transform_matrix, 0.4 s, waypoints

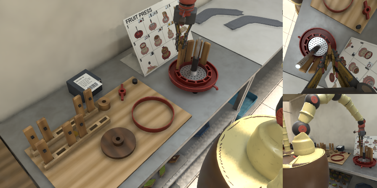R 641 -240 194, -1 0 -100, 79 61 0, 11. Base. Camera -13 509 884, 54 -43 -72, -61 -79 1
matrix: -0.613 0.790 -0.006 0.641 0.790 0.613 0.004 -0.240 0.007 -0.002 -1.000 0.194; gripper: 0.011
base: 0.000 0.000 0.000

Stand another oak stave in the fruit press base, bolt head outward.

matrix: -0.613 0.790 -0.007 0.640 0.790 0.613 0.005 -0.240 0.008 -0.002 -1.000 0.183; gripper: 0.007
